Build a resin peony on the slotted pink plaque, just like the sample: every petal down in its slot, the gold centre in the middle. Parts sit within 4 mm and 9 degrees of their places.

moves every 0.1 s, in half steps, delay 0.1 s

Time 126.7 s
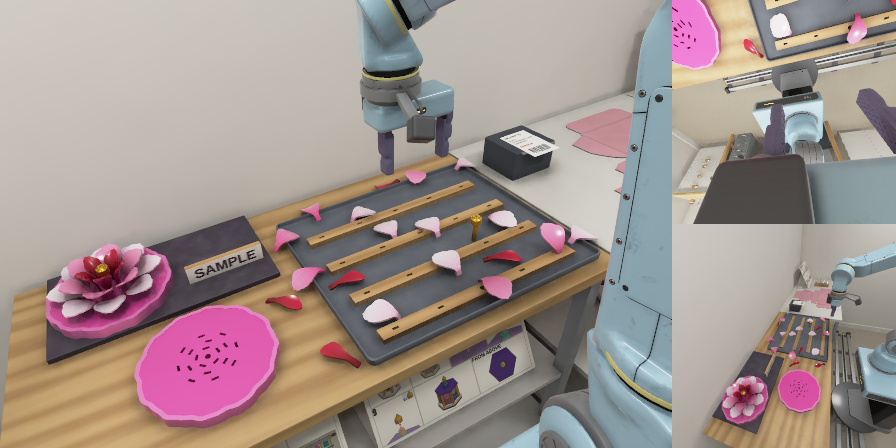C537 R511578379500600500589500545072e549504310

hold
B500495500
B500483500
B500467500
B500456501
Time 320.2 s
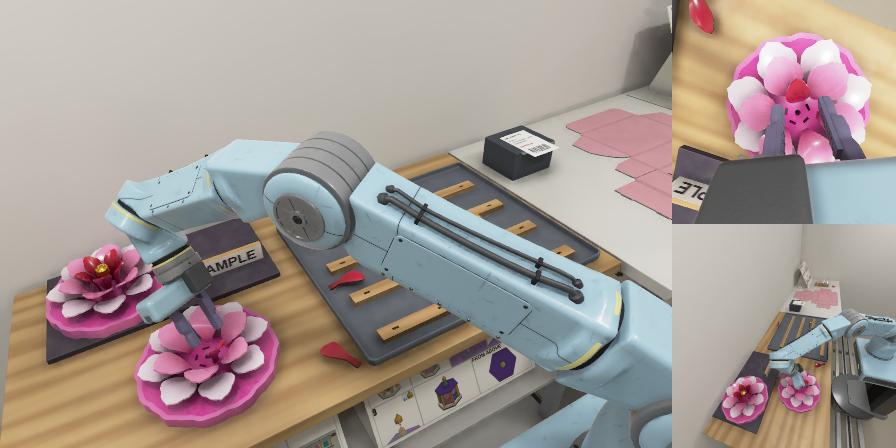C537 R444636370539585465447490416035e492566351

R552478528509498527500
R572488532509498530500
R587494537509498530497
R593496537509498527500
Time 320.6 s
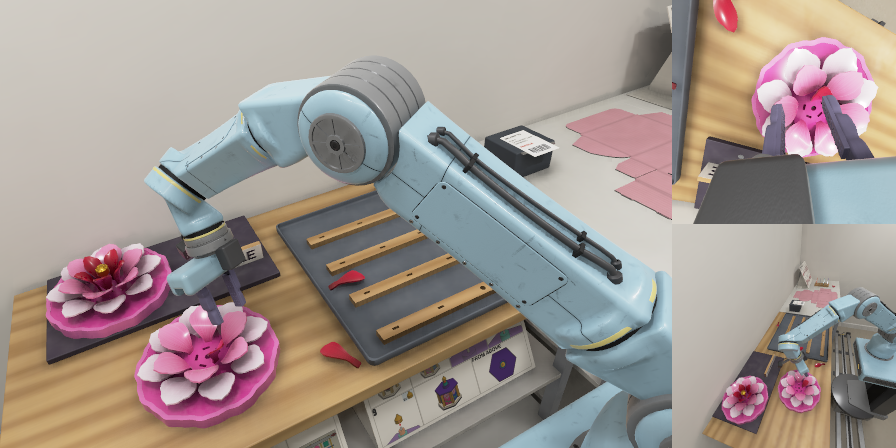C537 R457630376521594472451485414039e509541352

R594500538509498524500
R597502539509498522500e581444515
R597504536508498520500
R599504537506498519500
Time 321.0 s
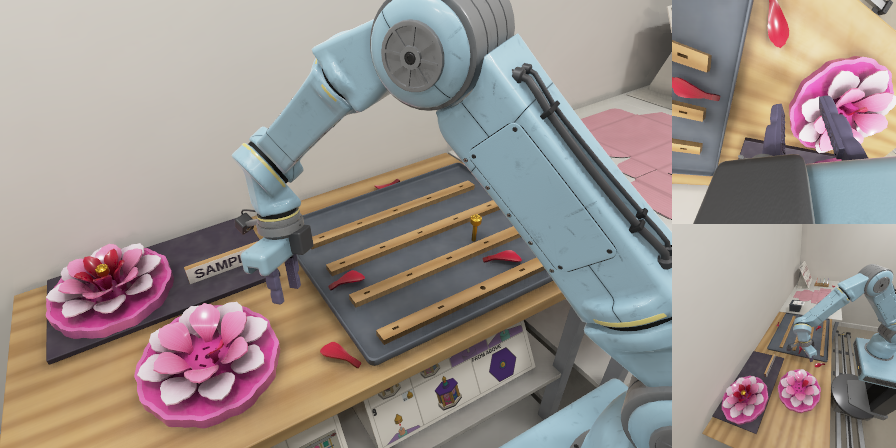C537 R478631384504598478455482412036e526528355

R599504537508498517500
R596506537508498517500
R597508536505498517500
R599508537506498516500
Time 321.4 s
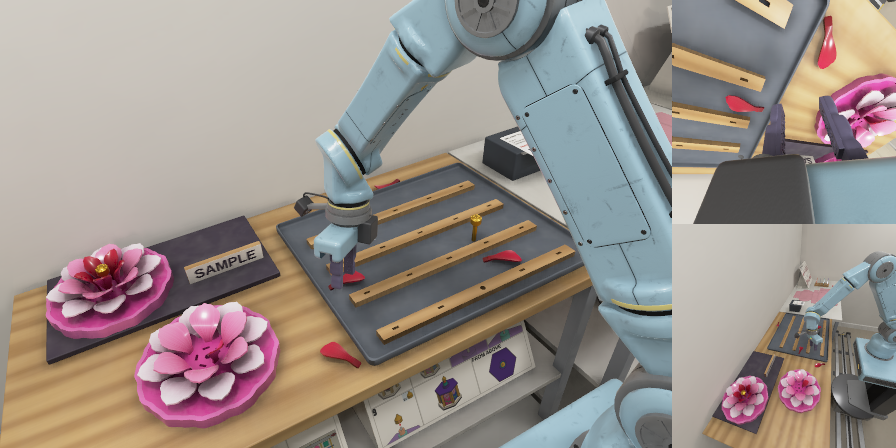C537 R500632392490598484460481411036e542522358

R597508536506498516500
R596508534506498516500
R599508537508498517500e585494528
R597510536508498517500e591500528
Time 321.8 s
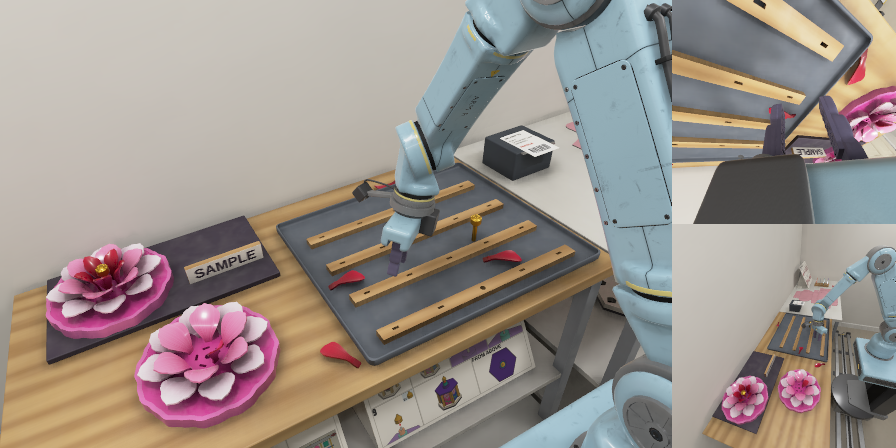C537 R519634399480597488463481409036e554520362

R597510536508498517500
R596510537506498519500
R597510536506500519500
R599512537509500519500
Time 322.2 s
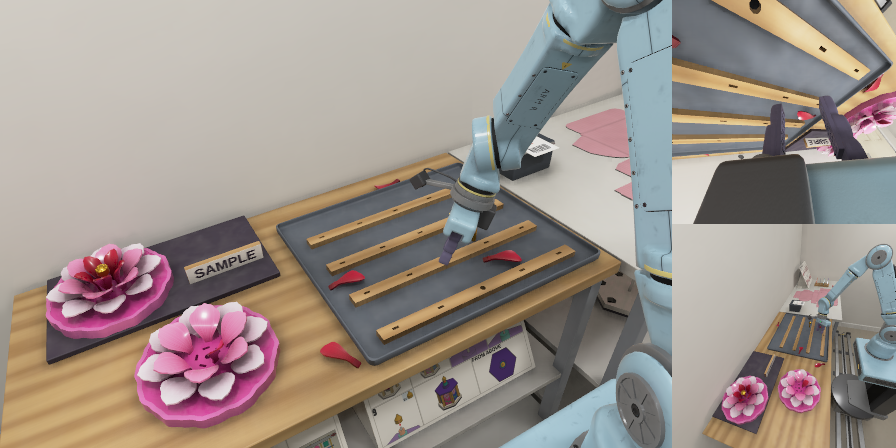C537 R540636407467594493467481408036e574521367

R596512537510498520500
R594514538510498523500e615532517
R590514537510498526500
R582514534513498526500
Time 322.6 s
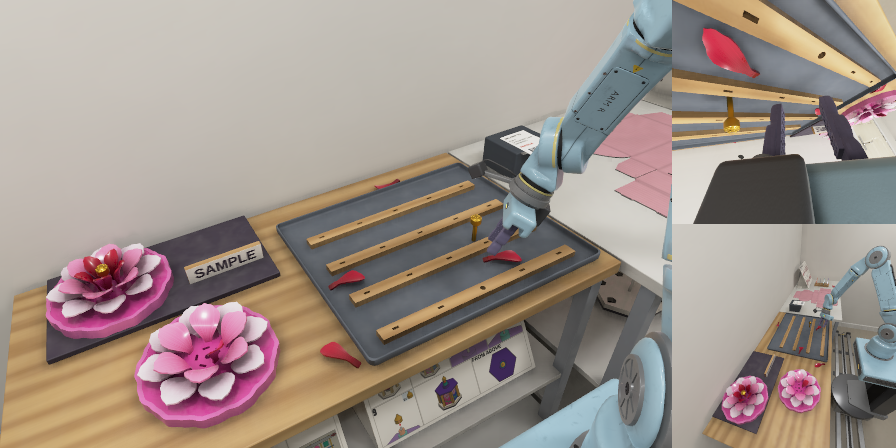C537 R561638415452588499471483406036e596526371

R562514527513498526500
R544518522510498520500
R527522518506498513500
R512520513504500507500
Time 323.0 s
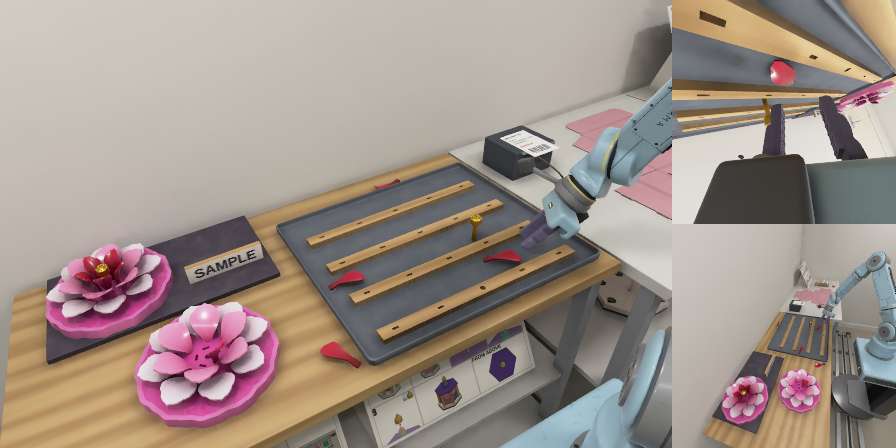C537 R575642421437578505475486404036e617535373

R503516506
R499508501
hold
hold
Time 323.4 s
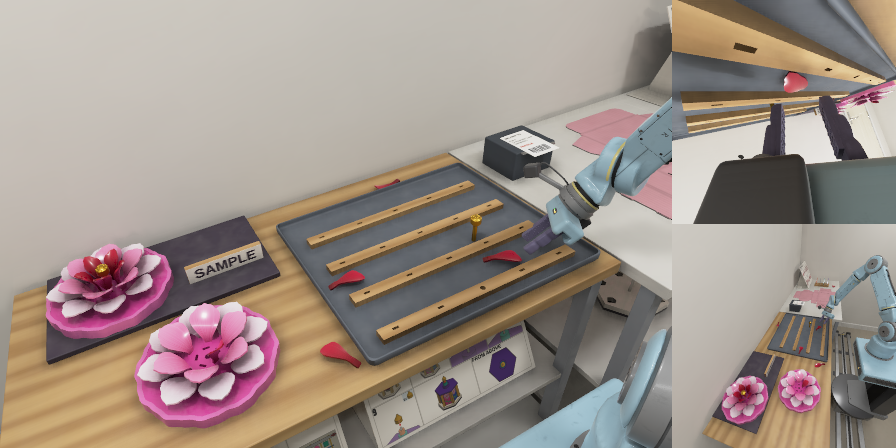C537 R577645422434575506476487404036e621539375

R500500500
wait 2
R489512502503500500500
R477522502506500500500
R474526502
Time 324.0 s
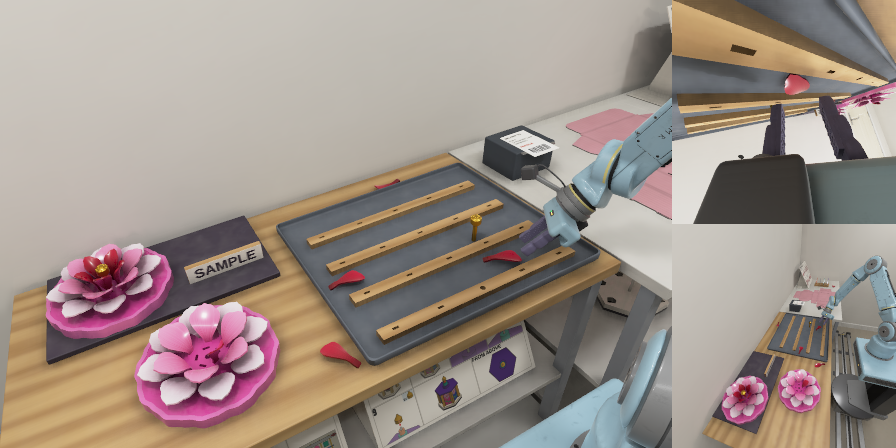C537 R575647423435575507476488404036e621540375

R480524502
R483518502
R487512501
R493506498
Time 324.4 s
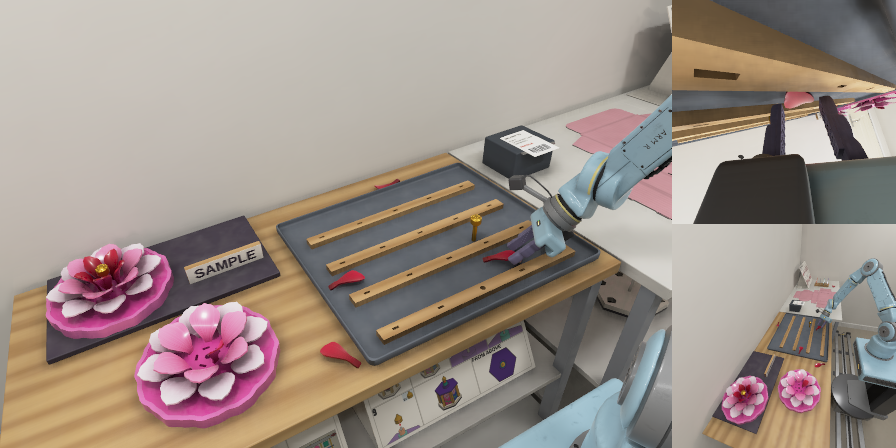C537 R570652423434575508476489404036e622545379

R497504500
hold
R500500500
R500500500500500500485
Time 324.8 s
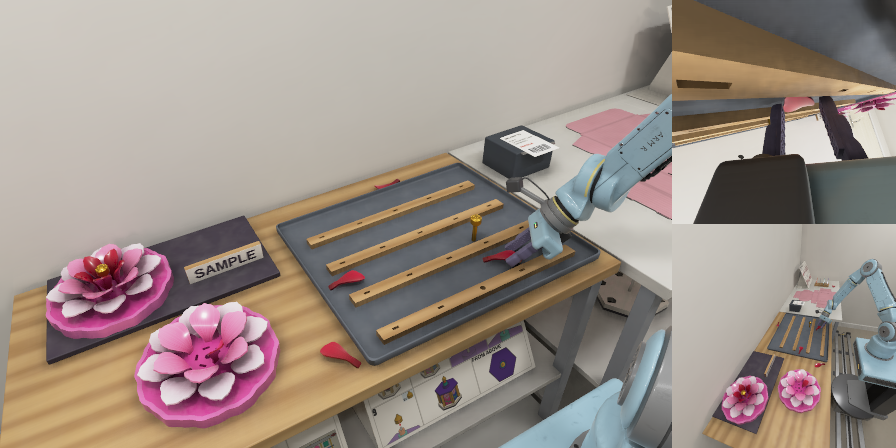C537 R570652423435575508476489404036e622545379

hold
R500500500
hold
R500498500
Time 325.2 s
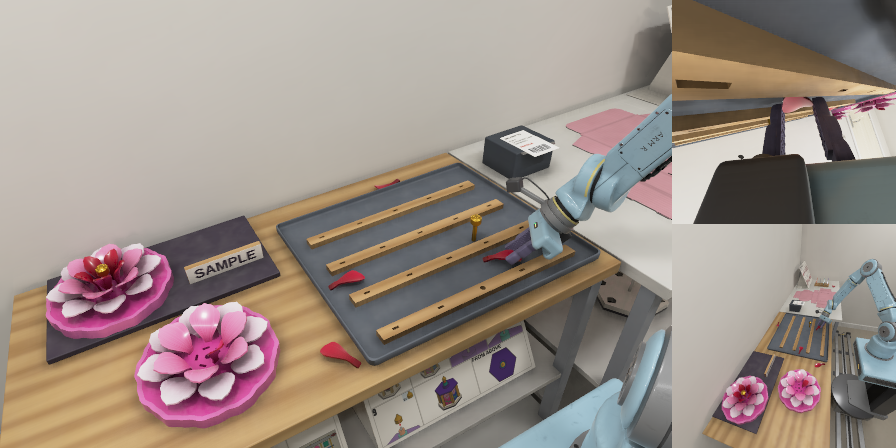C537 R570652423435575508476489404029e622545379

R500486500
R500472500
R500456500
R500446500
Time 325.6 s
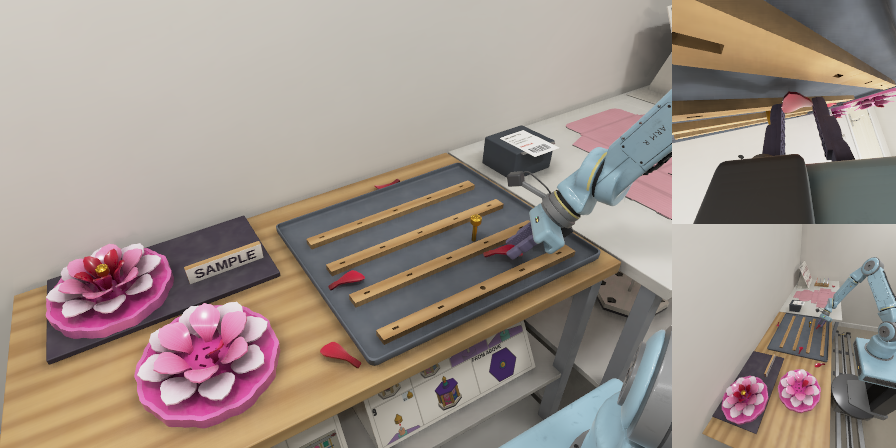C537 R570648423435575508476489404029e621542378

R499462499
hold
hold
hold
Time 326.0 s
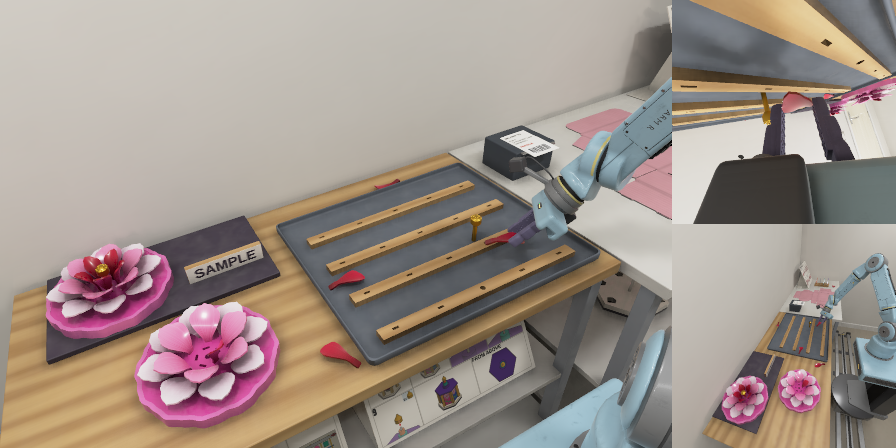C537 R570642423435575508476489404029e617537374

R496486498503496500500
R489476497507494499500e496484484
R482474495513490494500e494480481
R476480492517484492500e489480483
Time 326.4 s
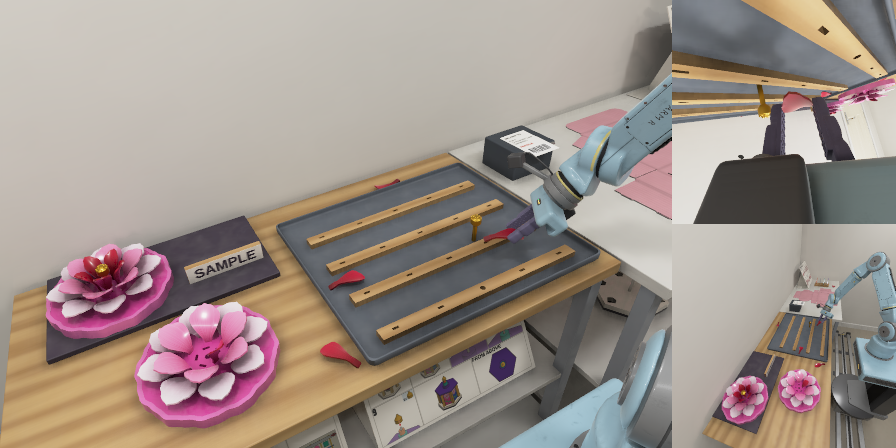C537 R568638422436576509480495402029e617534371

R471482489522480491500
R464482487523478490500
R454480482525476488500
R446480479525476488500
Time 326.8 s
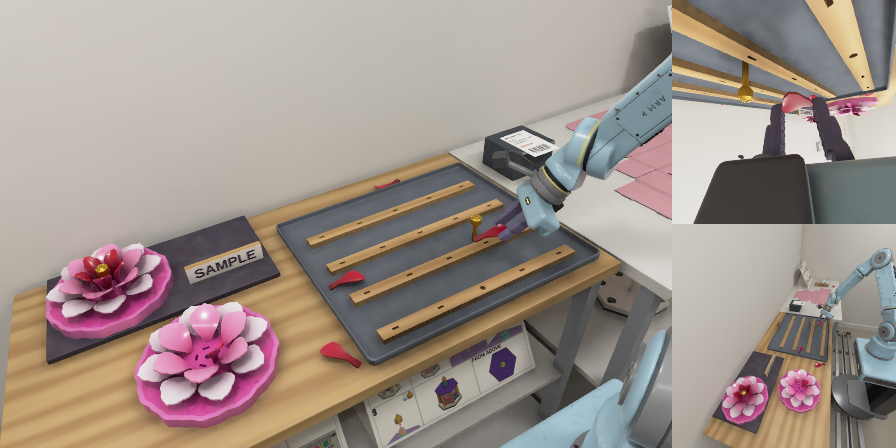C537 R560634419440579512497513401029e613529368

R436480477525476488500
R429480475523476487500
R422478471523474487500
R417476468523474487500
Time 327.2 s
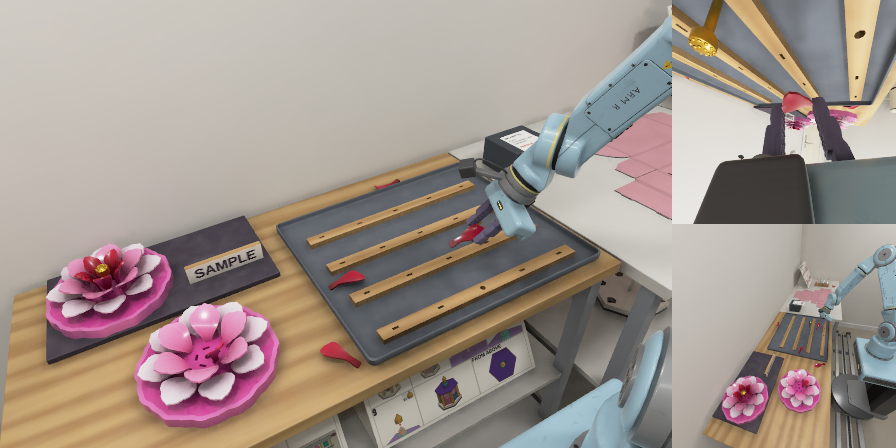C537 R544629414445582516517530406029e604524365

R411478468522476488500
R405480464522476488500
R404482463520476487500
R405482464519478488500
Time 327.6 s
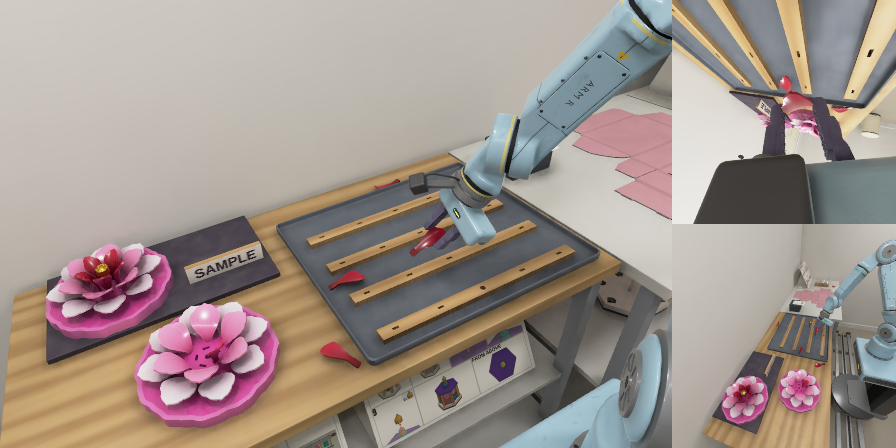C537 R527625407449584520535541416029e594520364

R412484469516478488500
R421486469515480489500
R426488472515484489500e428488474
R433492474513486491500e433490474
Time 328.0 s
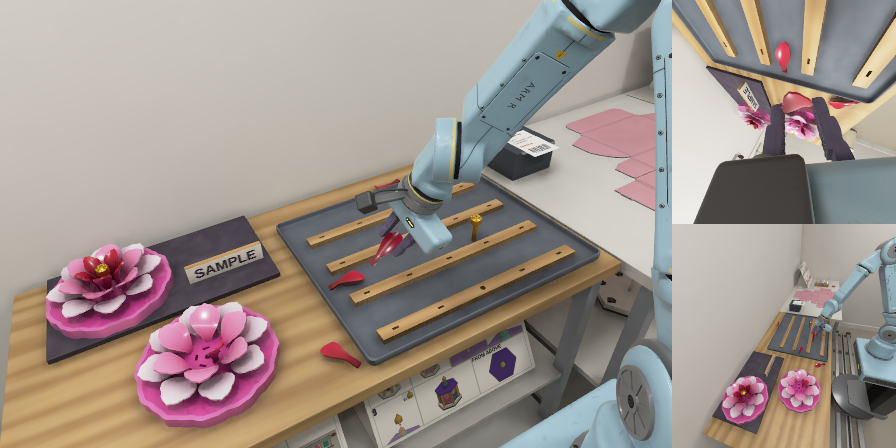C537 R508622401453585522551547428029e575515359

R432492476513484491500
R433492474512484492500
R442494477509486492500
R440496479510486491500
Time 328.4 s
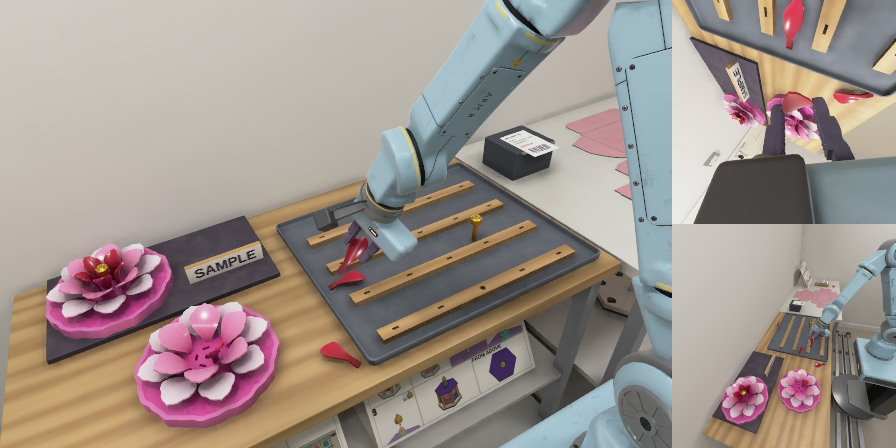C537 R494620396456586525562549439029e560514353

R439496477510486491500e441502468
R439496477510486491500e445504469
R437498476510484491500e442508469
R432500473512482489500e441510468
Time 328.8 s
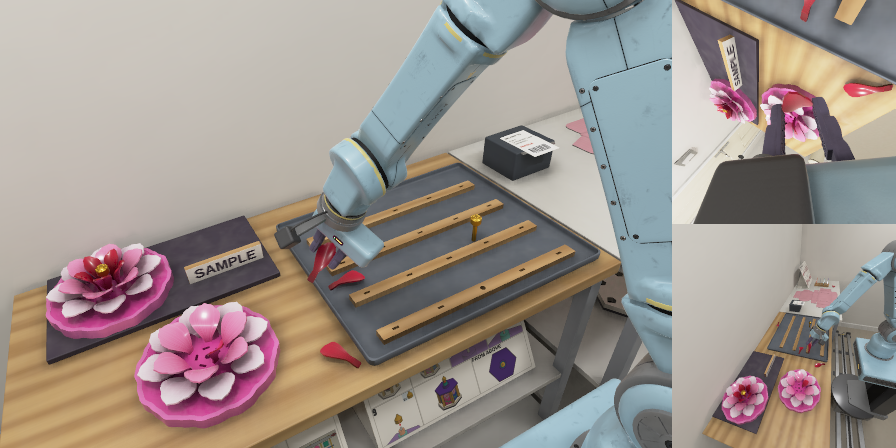C537 R479620390460588527573548452029e544515344

R425500471513480488500e436514466
R416504471515478487500e428520463
R411508468516476485500e427526461
R412510466518474484500e428530463
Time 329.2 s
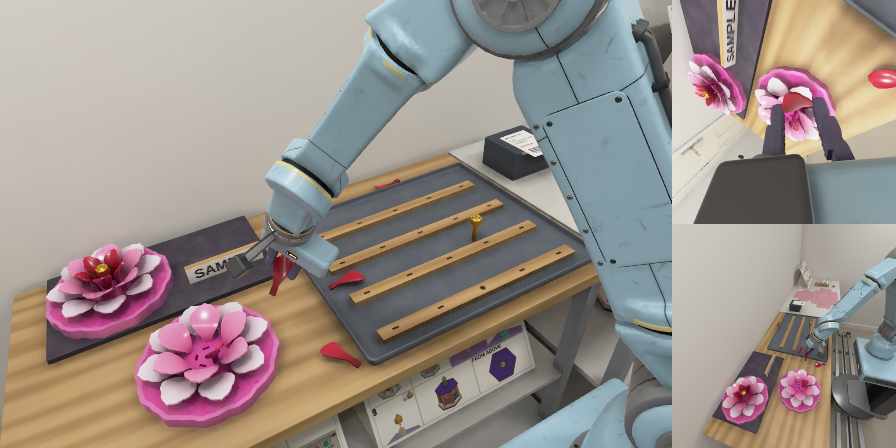C537 R464620385464588529583545467029e533517338

R419514468516474482500
R425518471516472482500
R432520476516472482500
R440522479515474481500
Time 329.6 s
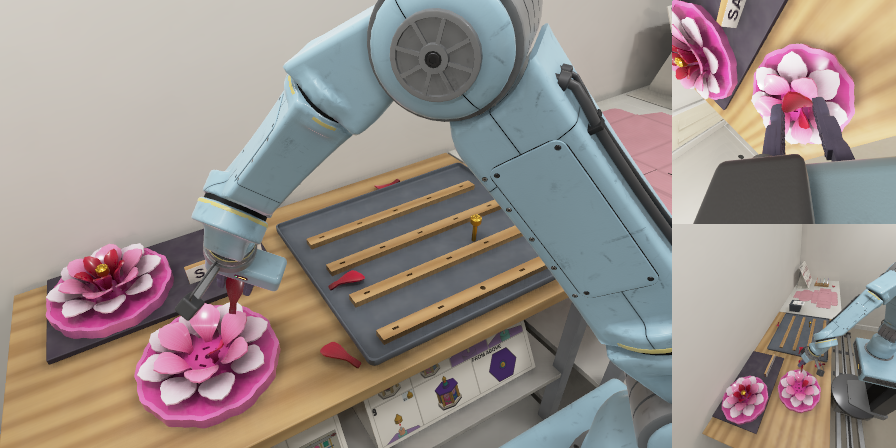C537 R446623378469589534593536491029e518524331

R448526482515474481500
R455528484514474482500
R467528487512476484500
R475526490511478485500
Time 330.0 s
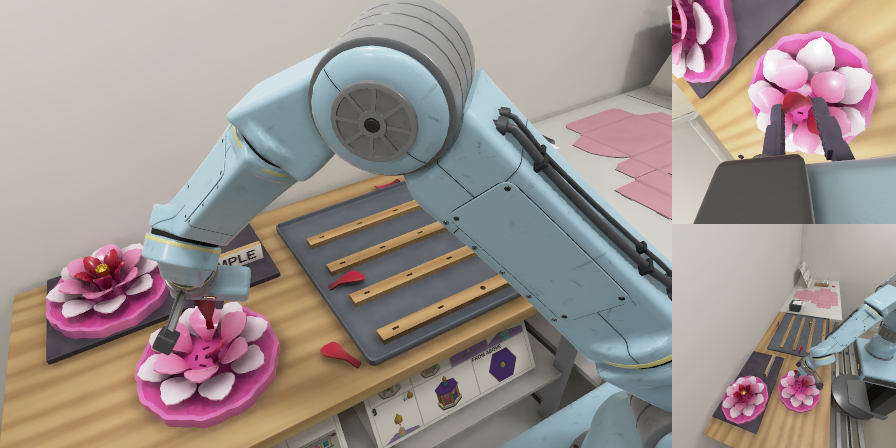C537 R436629375475589537597522513029e507532328

R479528492508482488500
R483532494505490493500
R489526497503496497500
R496516498
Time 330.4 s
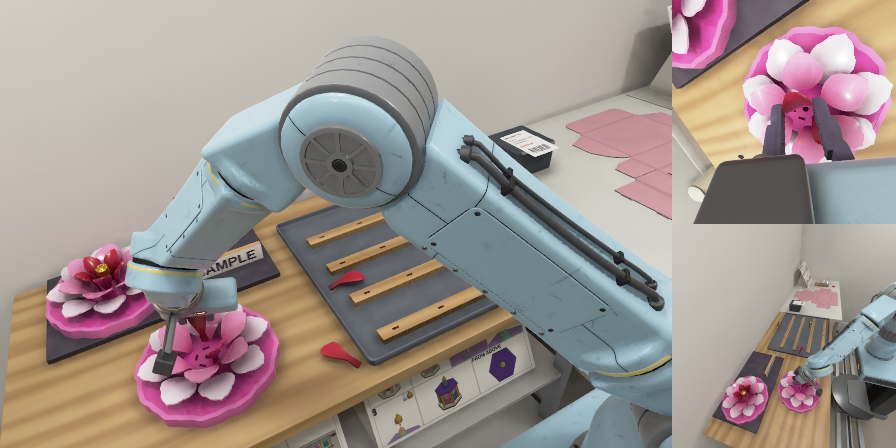C537 R431636373478589540596513524029e500539327

R500508500
R500504500
hold
hold
hold
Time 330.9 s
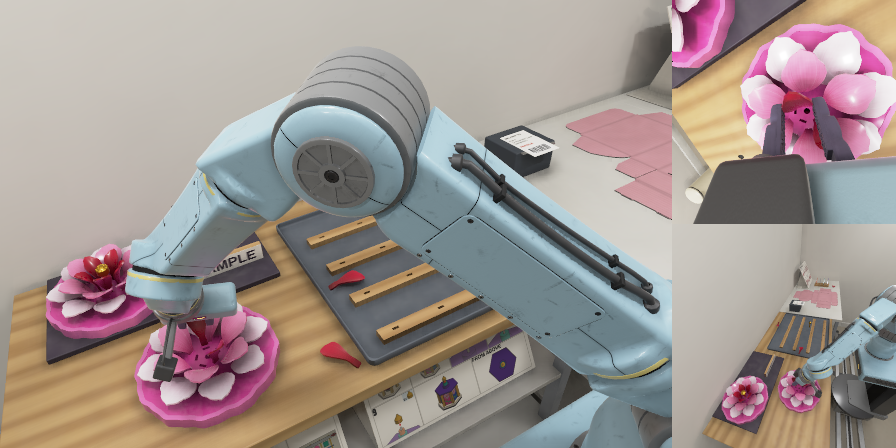C537 R431637373478589540596513524029e500540327

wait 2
R500504500
R499510501499500499500
R499512501
R500510500
R501510499
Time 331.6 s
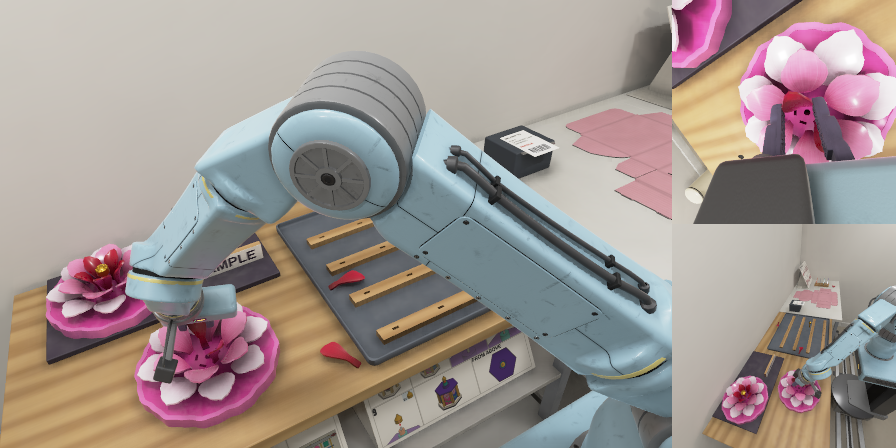C537 R431639373478589539596513524029e499541327

R500512500
R500514500
R500514500
hold
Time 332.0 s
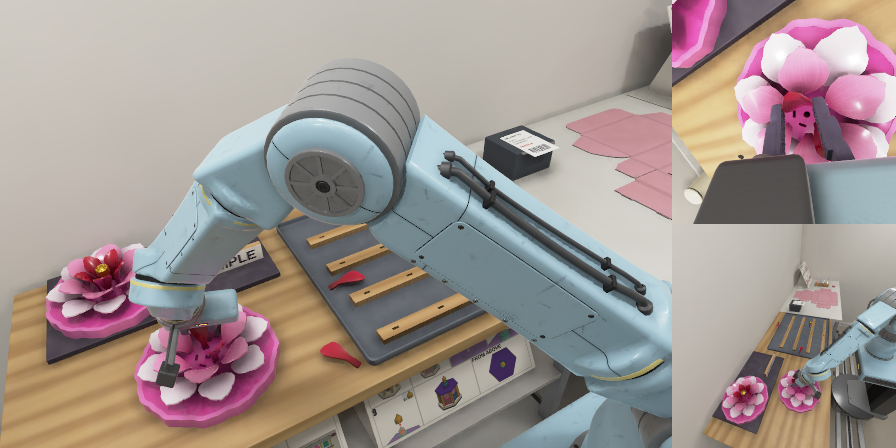C537 R431642373478589539596513524029e498543327

hold
R500500500
hold
R500500500500500500514
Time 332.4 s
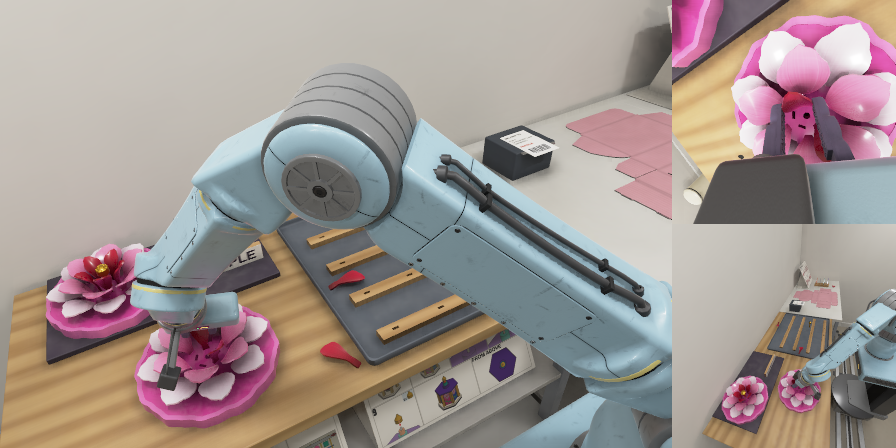C537 R431642373478589539596513524029e497543327

R500500500500500500506
hold
hold
hold
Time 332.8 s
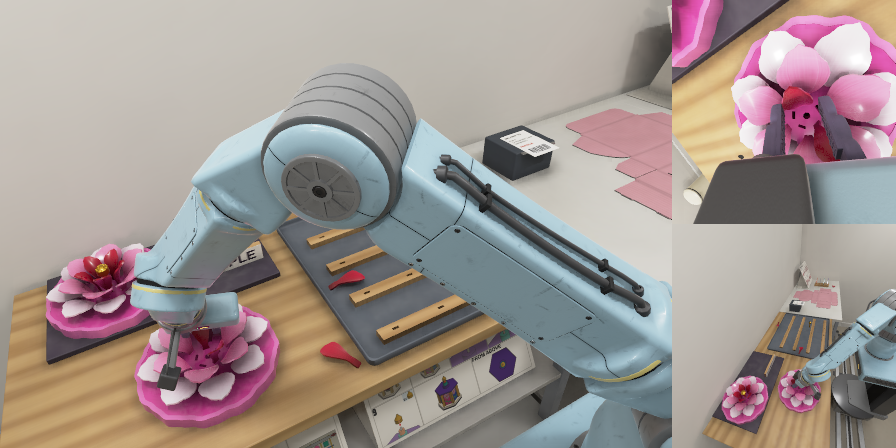C537 R431642373478589539596513524035e497543327

R499494499
R499484496
R502466493
R506454492499500501500
R514452495494506505500
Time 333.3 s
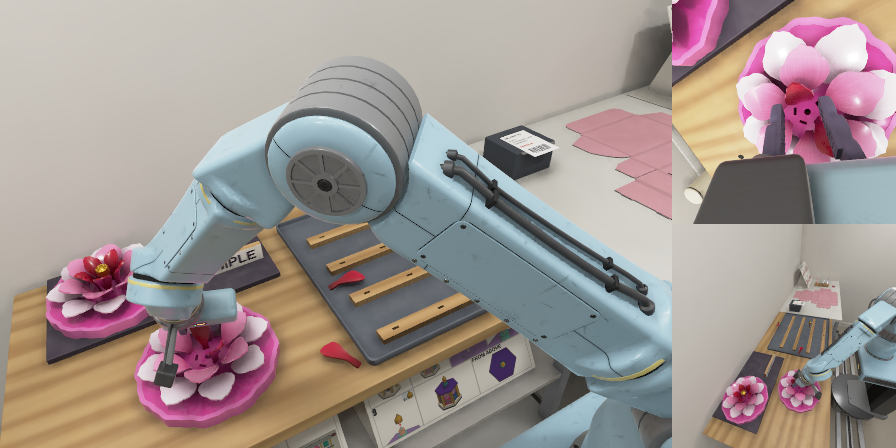C537 R431638372478589539596513524035e499541326

R521460502490512509500
R524472508485518513500
R525486512481520515504
R530494518479522516500
